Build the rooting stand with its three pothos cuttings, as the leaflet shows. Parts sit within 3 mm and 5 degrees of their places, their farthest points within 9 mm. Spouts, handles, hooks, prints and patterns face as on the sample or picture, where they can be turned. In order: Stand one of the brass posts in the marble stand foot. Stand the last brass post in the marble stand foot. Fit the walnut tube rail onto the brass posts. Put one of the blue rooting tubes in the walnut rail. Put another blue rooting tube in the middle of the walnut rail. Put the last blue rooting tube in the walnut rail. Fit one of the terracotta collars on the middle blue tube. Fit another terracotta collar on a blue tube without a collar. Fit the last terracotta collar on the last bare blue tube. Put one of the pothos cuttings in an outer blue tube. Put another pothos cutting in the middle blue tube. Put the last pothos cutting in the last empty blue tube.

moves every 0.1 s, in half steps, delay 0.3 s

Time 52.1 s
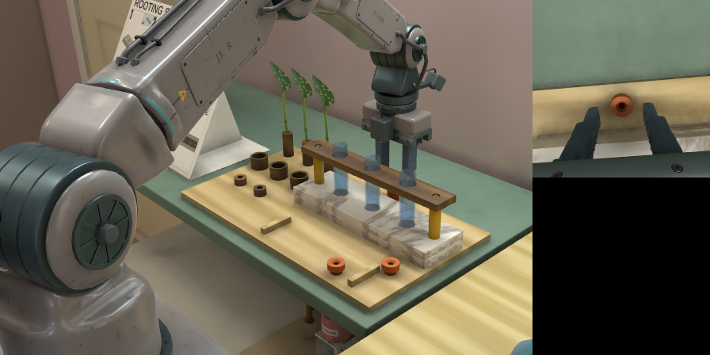C527 R549649524501600499565498424044e502548462

hold
R500514497
R500526497
R499534498
R500528500
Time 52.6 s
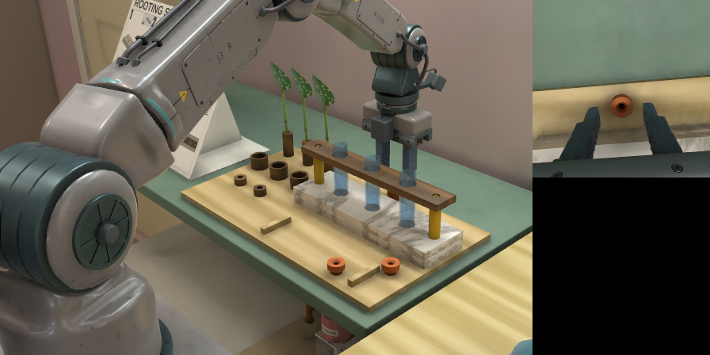C527 R549650524501600499565498424044e503548462

R499516498
R500506500
hold
R500500500
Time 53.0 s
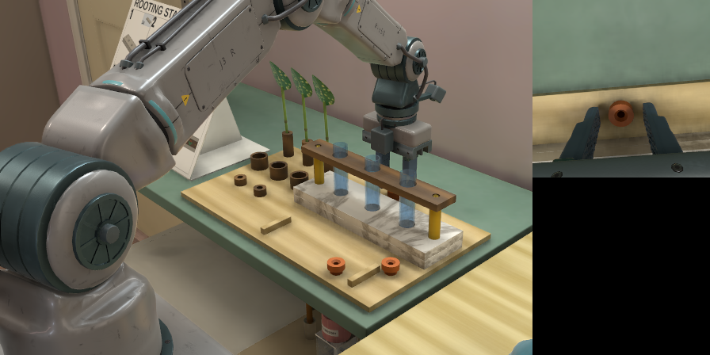C527 R549655524501600499565498424044e503551463

R500498500502500499460
R500498500502500499460
R500498500500500500460
R500500500500500500490
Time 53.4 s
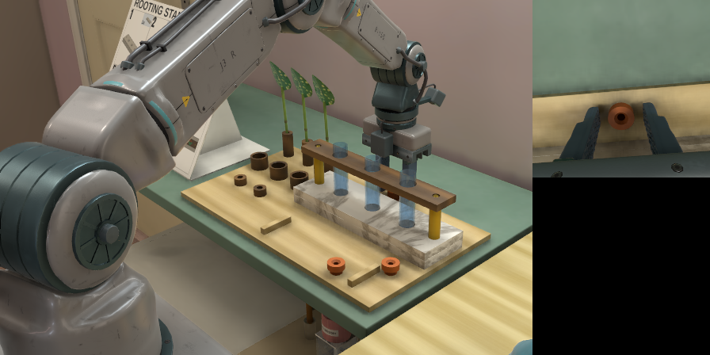C527 R549656524501600499565498424044e503552463

R502502499500500500490
R500500500500500500490
hold
R500500500
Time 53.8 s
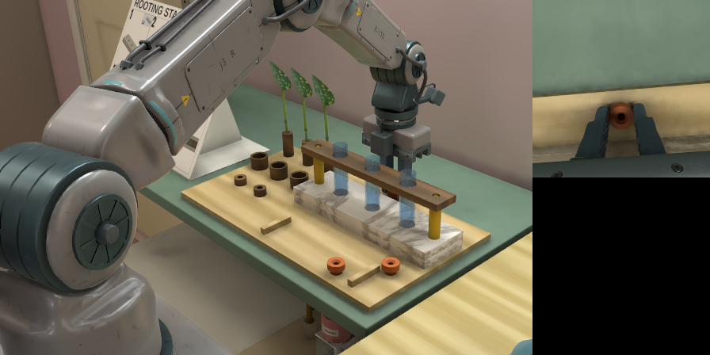C527 R549656524501600499565499424025e503551463

hold
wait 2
R500482500
R499460498
R497430495
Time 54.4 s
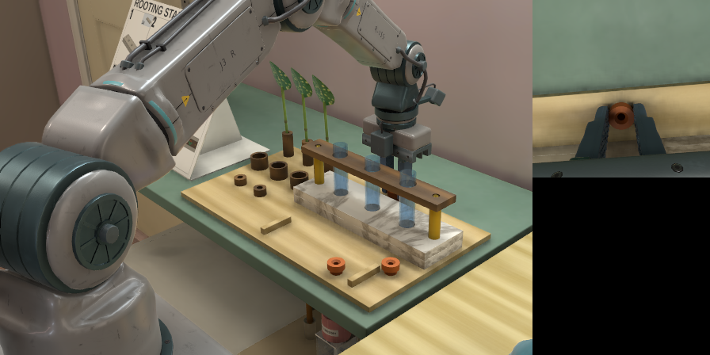C527 R549656524501600499565499424025e503551463

R493414490
R490402483
R482400471
R473406455
